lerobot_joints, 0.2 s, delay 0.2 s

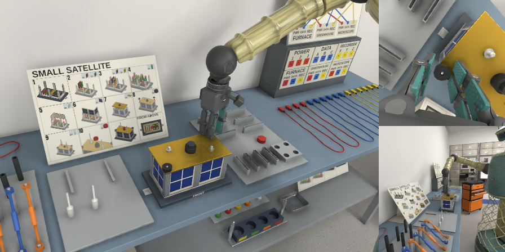R joints 118 38 50 111 -76 -63 -113, 692 -159 941, 0 0 -100, 9 100 0, 36. Torso joints 657. Camera 333 580 1518, 42 -70 -57, -82 -56 9
{"j1.pos": 117.8, "j2.pos": 38.3, "j3.pos": 50.1, "j4.pos": 111.1, "j5.pos": -75.7, "j6.pos": -63.2, "j7.pos": -113.2, "grip.pos": 32, "t1.pos": 657.1}

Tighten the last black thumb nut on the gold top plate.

{"j1.pos": 117.3, "j2.pos": 38.7, "j3.pos": 51.0, "j4.pos": 111.1, "j5.pos": -76.1, "j6.pos": -63.9, "j7.pos": -117.3, "grip.pos": 0, "t1.pos": 656.5}
